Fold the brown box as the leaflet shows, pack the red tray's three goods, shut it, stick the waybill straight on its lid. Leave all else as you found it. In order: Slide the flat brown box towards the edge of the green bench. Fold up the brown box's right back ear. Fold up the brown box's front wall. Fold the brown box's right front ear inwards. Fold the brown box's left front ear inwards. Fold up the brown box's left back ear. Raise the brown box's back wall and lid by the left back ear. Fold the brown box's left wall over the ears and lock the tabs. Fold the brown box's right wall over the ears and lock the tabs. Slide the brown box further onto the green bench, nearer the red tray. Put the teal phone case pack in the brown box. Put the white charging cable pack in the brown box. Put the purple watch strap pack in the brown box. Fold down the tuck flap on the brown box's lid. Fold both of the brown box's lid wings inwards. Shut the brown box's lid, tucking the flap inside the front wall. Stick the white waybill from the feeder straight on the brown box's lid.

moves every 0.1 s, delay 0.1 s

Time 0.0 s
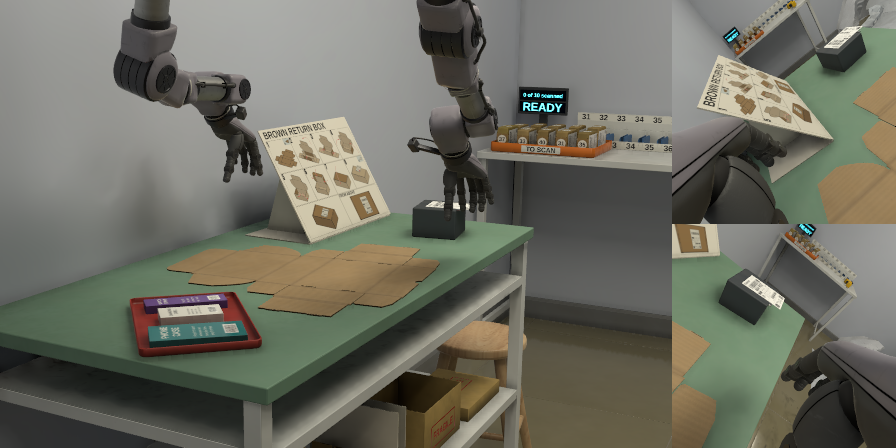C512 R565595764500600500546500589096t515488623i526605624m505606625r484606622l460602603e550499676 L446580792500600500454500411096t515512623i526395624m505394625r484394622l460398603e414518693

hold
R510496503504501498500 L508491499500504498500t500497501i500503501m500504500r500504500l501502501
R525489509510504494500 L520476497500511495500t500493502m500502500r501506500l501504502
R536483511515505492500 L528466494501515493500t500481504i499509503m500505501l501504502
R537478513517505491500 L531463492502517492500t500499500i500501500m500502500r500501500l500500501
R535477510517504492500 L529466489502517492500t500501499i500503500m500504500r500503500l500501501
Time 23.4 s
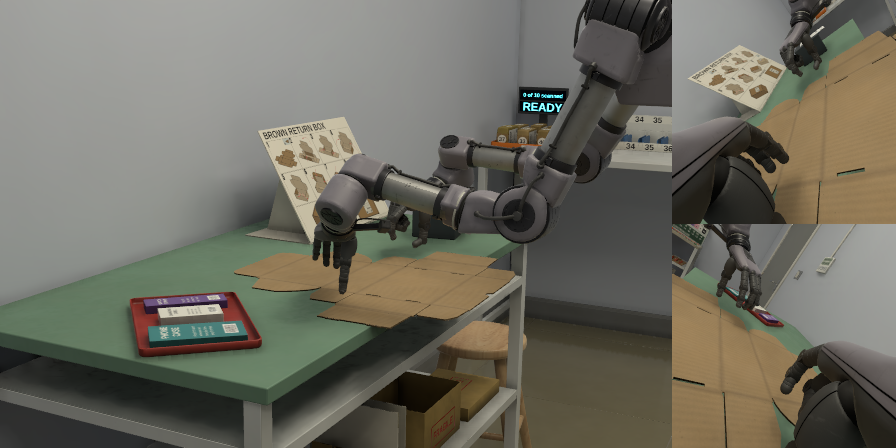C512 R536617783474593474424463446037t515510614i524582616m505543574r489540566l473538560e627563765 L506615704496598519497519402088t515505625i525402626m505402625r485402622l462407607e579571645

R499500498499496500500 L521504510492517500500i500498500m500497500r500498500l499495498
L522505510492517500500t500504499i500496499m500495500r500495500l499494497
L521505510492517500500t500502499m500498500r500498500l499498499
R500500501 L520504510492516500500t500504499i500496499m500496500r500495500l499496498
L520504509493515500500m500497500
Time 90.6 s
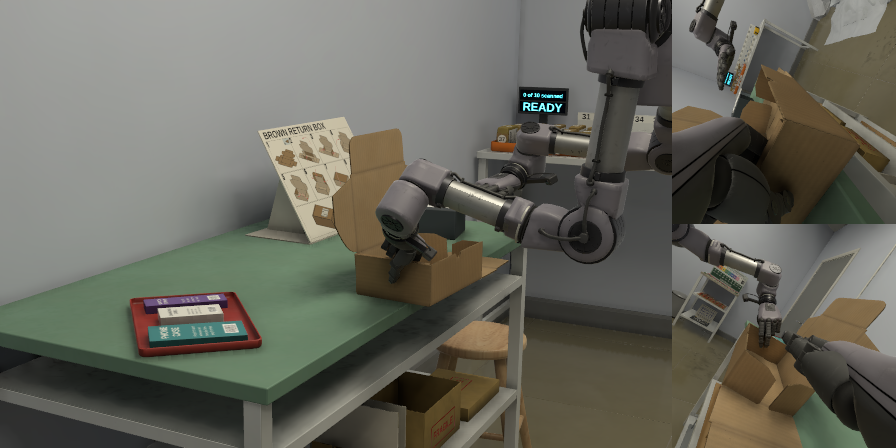C512 R586605782472589464435455439029t556604574i530643597m505654602r480644598l456622585e683561778 L528616699464587533448511415003t514452621i522434624m505434624r488457555l472460551e605578636

R501501500
hold
hold
R502500500t512490506i499495507m500497503r500498503
Rt523464522i498487513m500486511r503475518l502491509
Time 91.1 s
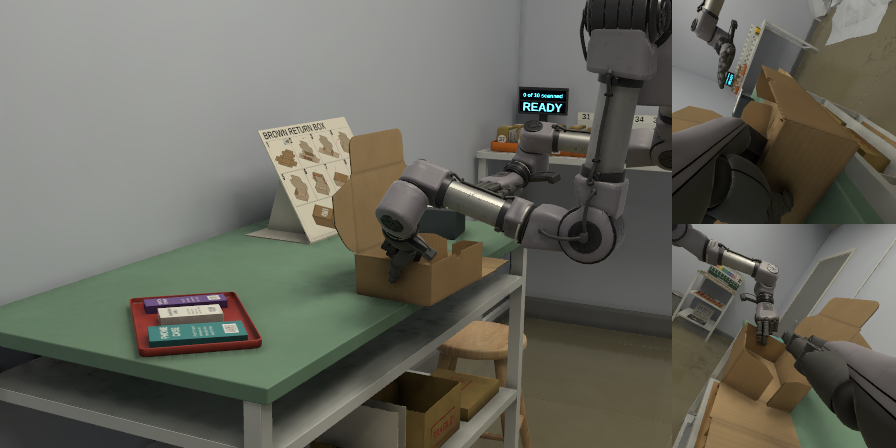C512 R586605782472589464435455439030t558602575i530642598m505653603r480644598l456622585e683560779 L528616699464587534448511415003t514452621i522434624m505433624r488457555l472460551e605578636

Rt512434540i497472523m500471519r507424517l510455519
Rt475413544i497472519m500460518r508402480l516423498
Rt445418529i498478512r505428450l514430467
Rt451448510m500482504r502472453l507463457
Rt472473498
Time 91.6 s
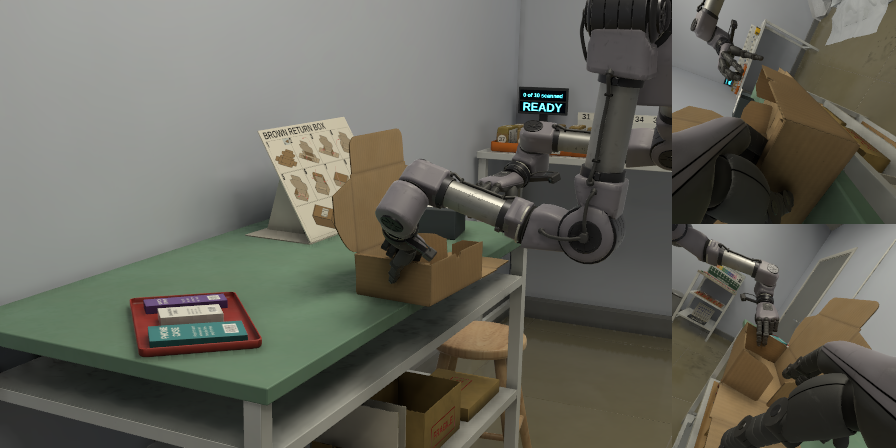C512 R586605782472589464435455439095t529498626i526606624m505609625r489541572l473538569e683560779 L528616699464587534448511415003t514452621i522434624m505433624r488457555l472460551e605578636

Rt487490497r500499494l500499492
R504504499t492501500i500498501m500497500l500500497
R512516495t495508501i499495501m500494500r500500499
R518529491t498511501i499492501m500491500l500500499
R516536490t499511500i499491500m500490500
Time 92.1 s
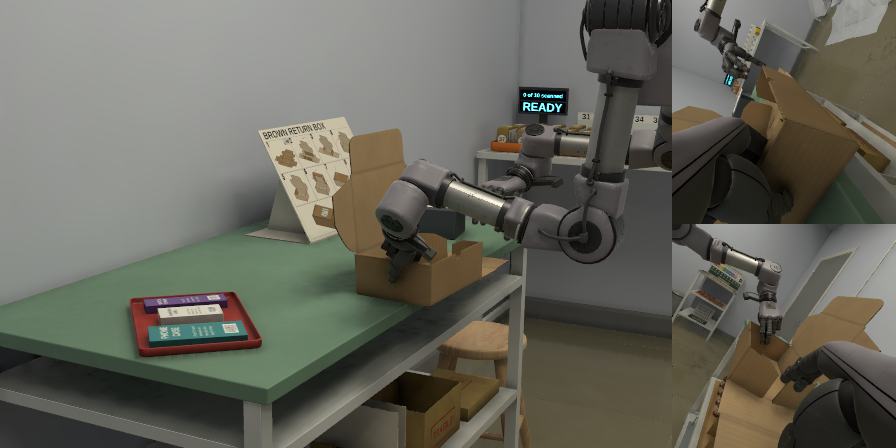C512 R589611780472589464435455439090t515495624i525600626m505601625r489540566l473538559e685561776 L528616699464587534448511415003t514452621i522434624m505433624r488457555l472460551e605578636

R509535492t500508500i499490500m500489500
R502529493i499490500m500489500
R498524492t500502498i500495500m500495500
R493513487i500496500m500495500
R491504484t500501500i500501500m500499500
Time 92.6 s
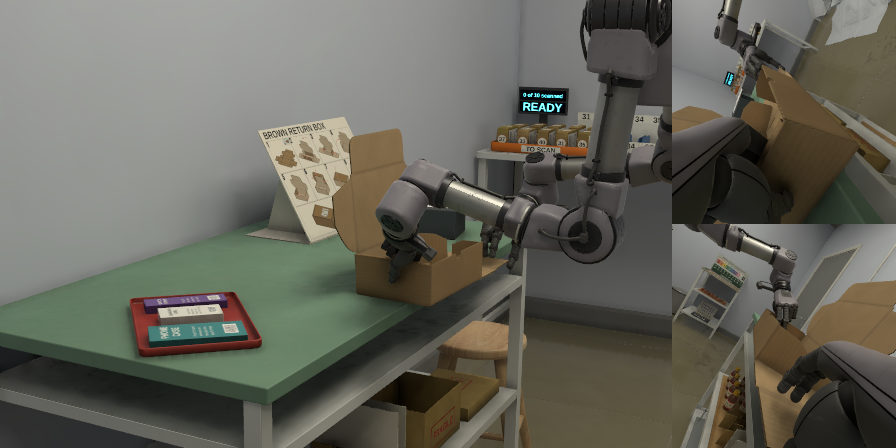C512 R590625776472589464435454439068t515505624i524588626m505588625r489540566l473538559e681567768 L528616699464587533448511415003t514452621i522434624m505433624r488457555l472460551e605578636

R494496488t500513500i500494500m500493499r500500499l500500499
R499490495t500501500i500499500m500499500r500499500l500500501
R500480497t501511500i500497500m500497500r500500499l500500499
R498471496t501502501i500501500m500502501r500500501l500500501
R497463493
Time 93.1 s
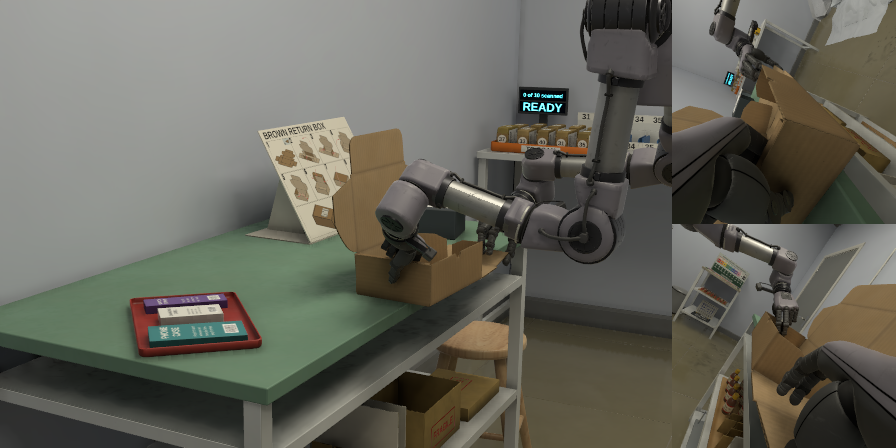C512 R588618772472589464435455439062t515507624i524585626m505584625r489540565l473538559e683567768 L528616699464587534448511415003t514452621i522434624m505434624r488457555l472460551e605578636

R495458489
R492456484
R488455480t501503500
R486460476
R484464472
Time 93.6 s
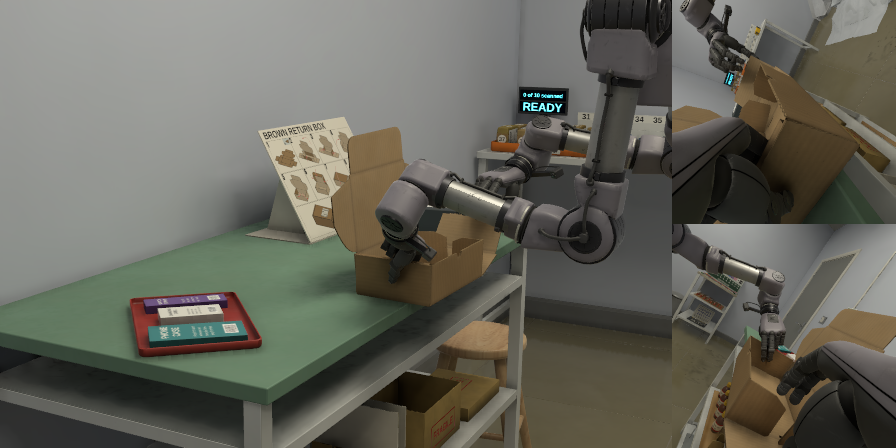C512 R582596764472589464435455439064t515506625i524585626m505585626r489540566l473538560e686565769 L528616699464587533448511415003t514452621i522434624m505434624r488457554l472460551e605578636

R482471470t500504500
R482477471t500505500 L505512500
R484484473
R488489478t500500499
R494494487t500498500
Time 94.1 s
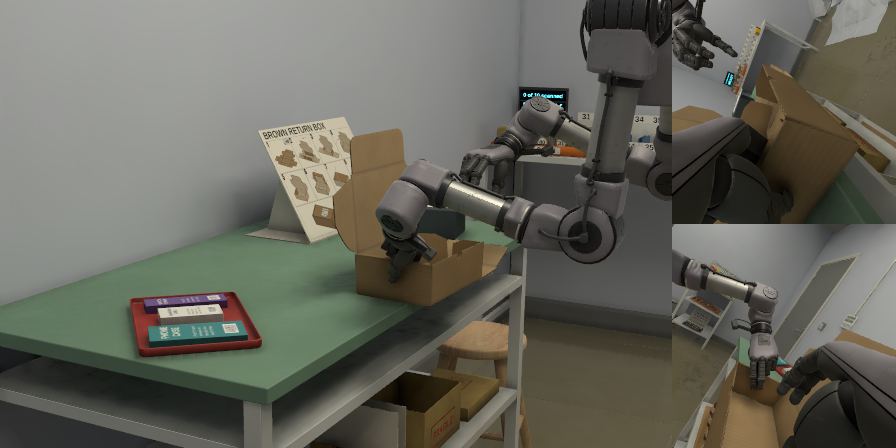C512 R574585749472589464435455439060t515510625i524585626m505585626r489540566l473538560e673575754 L528616699464587534448511415003t513452621i522434624m505433624r488457555l472460551e605578636

R499499496t500498500
hold
hold
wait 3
R503501500
hold
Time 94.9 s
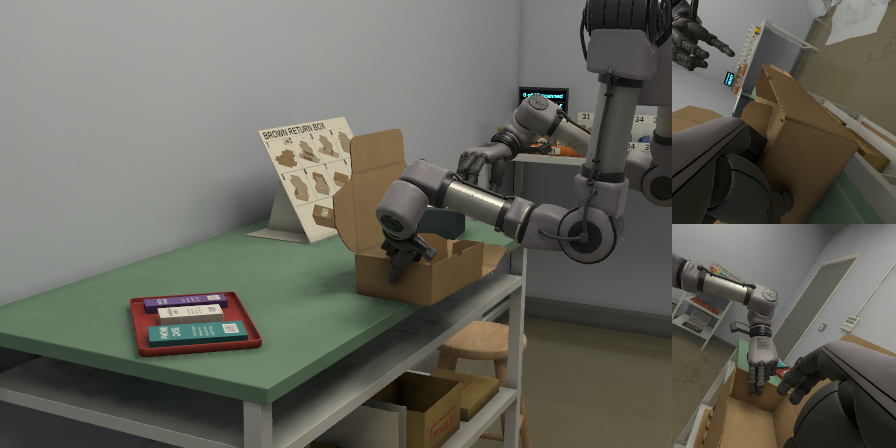C512 R573585748472589464435455439062t515508625i524585626m505585626r489540566l473538560e672575752 L528616699464587534448511415003t513452621i522434624m505433624r488457555l472460551e605578636

hold
hold
R498511516504496499500t500502500i500499500m500498500
R495523533507491497500t500505500i500495500m500494500
R493528542509488497500t500509500i499492500m500491500
